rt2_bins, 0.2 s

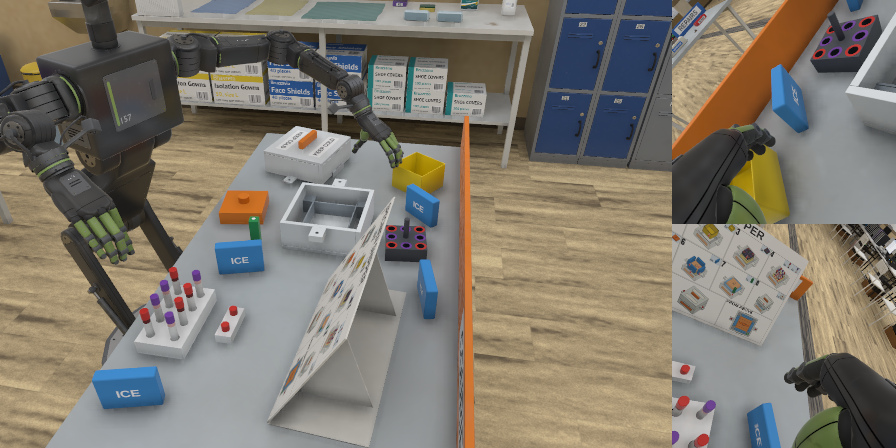R 468 -390 298, 0 0 -100, 100 0 0, 96, tips 15 -12 123, 21 106 124, 4 106 125, -13 107 122, -28 104 102. L 539 455 106, 0 0 -100, -99 11 0, 96, tips 15 27 114, 21 -121 114, 4 -121 116, -13 -122 112, -28 -116 93. Base. Camera 1255 -806 865, -46 68 -57, 83 55 -1

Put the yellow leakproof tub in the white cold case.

0 128 129 128 128 128 128 0 128 128 128 128 128 128 128 128 128 128 128 128 128 128 128 128 129 128 128 128 128 0 128 128 128 128 128 128 128 128 128 128 128 128 128 128 128 143 168 121
